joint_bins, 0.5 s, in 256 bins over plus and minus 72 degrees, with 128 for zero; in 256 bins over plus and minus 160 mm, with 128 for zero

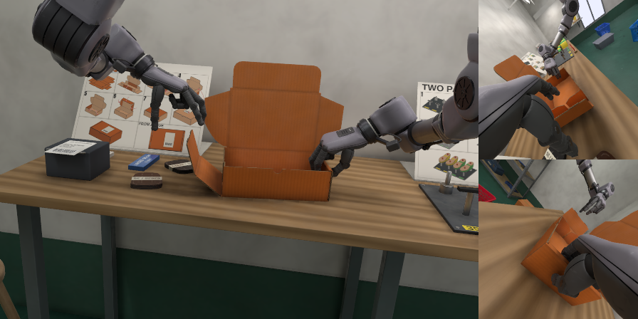R joints -4 5 72 -120 70 64, 364 -89 44, 19 21 -96, -2 98 21, 4, tips 15 40 121, 22 59 123, 5 59 123, -12 44 57, -28 40 51. L joints 0 33 79 -100 88 80, 367 280 160, -1 -18 -98, -1 98 -18, 96, tips 15 8 124, 26 -103 125, 5 -104 125, -11 -40 66, -27 -38 60. Torso joints 648. Base. Camera -601 171 371, 96 -4 -29, -3 -100 6

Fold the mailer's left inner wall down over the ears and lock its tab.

128 128 128 128 128 128 0 128 128 128 128 128 128 128 128 128 128 128 128 128 128 128 134 124 96 127 125 99 155 128 114 128 126 142 128 128 142 128 128 128 128 128 128 128 128 128 128 128
